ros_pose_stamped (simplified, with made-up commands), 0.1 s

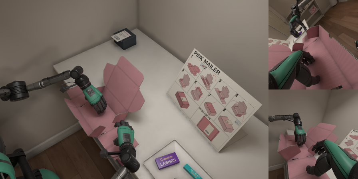R 553 -196 872, 1 61 -79, 64 60 48, 54, tips 15 12 124, 21 81 125, 4 81 125, -13 82 121, -28 84 109. L 571 30 818, 11 -1 -99, -5 100 -1, 51, tips 15 -14 124, 21 -80 125, 4 -80 125, -12 -80 121, -28 -82 110. Base. Camera 288 -713 1820, 39 54 -75, 79 -61 -2
right_pose: {position: {x: 0.5530, y: -0.1964, z: 0.8725}, orientation: {x: -0.323, y: -0.889, z: -0.307, w: 0.105}}
right_gripper: {position: 0.0540}
right_thumb: {thumb_x: 0.0147, thumb_y: 0.0122, thumb_z: 0.1242}
right_index: {index_x: 0.0213, index_y: 0.0814, index_z: 0.1251}
right_middle: {middle_x: 0.0037, middle_y: 0.0809, middle_z: 0.1253}
right_ring: {ring_x: -0.0126, ring_y: 0.0816, ring_z: 0.1214}
right_little: {little_x: -0.0275, little_y: 0.0836, little_z: 0.1090}
left_pose: {position: {x: 0.5712, y: 0.0305, z: 0.8177}, orientation: {x: -0.028, y: 0.998, z: -0.004, w: 0.055}}
left_gripper: {position: 0.0509}
left_thumb: {thumb_x: 0.0150, thumb_y: -0.0140, thumb_z: 0.1240}
left_index: {index_x: 0.0210, index_y: -0.0797, index_z: 0.1251}
left_middle: {middle_x: 0.0042, middle_y: -0.0799, middle_z: 0.1252}
left_ring: {ring_x: -0.0124, ring_y: -0.0804, ring_z: 0.1214}
left_little: {little_x: -0.0278, little_y: -0.0824, little_z: 0.1095}
base: {forward: 0.0000, left: 0.0000, turn_left: 0.000}

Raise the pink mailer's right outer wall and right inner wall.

right_pose: {position: {x: 0.5421, y: -0.1997, z: 0.8722}, orientation: {x: -0.281, y: -0.915, z: -0.286, w: 0.046}}
right_gripper: {position: 0.0544}
right_thumb: {thumb_x: 0.0148, thumb_y: 0.0127, thumb_z: 0.1245}
right_index: {index_x: 0.0213, index_y: 0.0816, index_z: 0.1255}
right_middle: {middle_x: 0.0037, middle_y: 0.0811, middle_z: 0.1253}
right_ring: {ring_x: -0.0125, ring_y: 0.0811, ring_z: 0.1215}
right_little: {little_x: -0.0276, little_y: 0.0838, little_z: 0.1087}
left_pose: {position: {x: 0.5711, y: 0.0311, z: 0.7997}, orientation: {x: -0.026, y: 0.998, z: -0.003, w: 0.049}}
left_gripper: {position: 0.0549}
left_thumb: {thumb_x: 0.0151, thumb_y: -0.0135, thumb_z: 0.1245}
left_index: {index_x: 0.0221, index_y: -0.0876, index_z: 0.1259}
left_middle: {middle_x: 0.0042, middle_y: -0.0797, middle_z: 0.1251}
left_ring: {ring_x: -0.0124, ring_y: -0.0806, ring_z: 0.1214}
left_little: {little_x: -0.0277, little_y: -0.0822, little_z: 0.1095}
base: {forward: -0.0001, left: 0.0001, turn_left: 0.000}
